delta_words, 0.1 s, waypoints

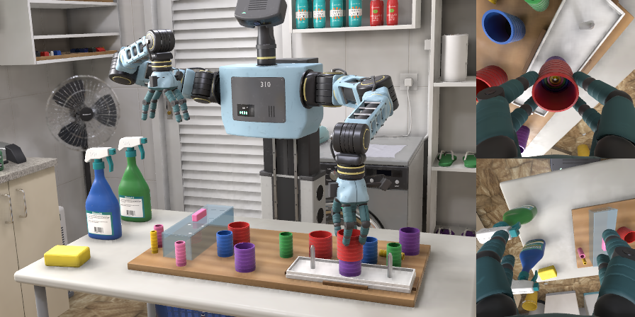R -228 246 1797, 0 100 0, 85 0 -53, 112, tips 19 -66 131, 19 66 131, -19 66 131, -19 -66 131. L 232 463 1296, -1 100 1, 14 1 -99, 40, tips 19 28 130, 19 -29 131, -19 -29 131, -19 28 131. Base. Camera 1414, -1 21 98, 100 4 0

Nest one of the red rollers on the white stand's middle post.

R left 1 tipaway 0 L right 1 down 31 away 1 tipnear 1 tipright 1 close 15t500489498i500517496m500516496r500484496 B500500500
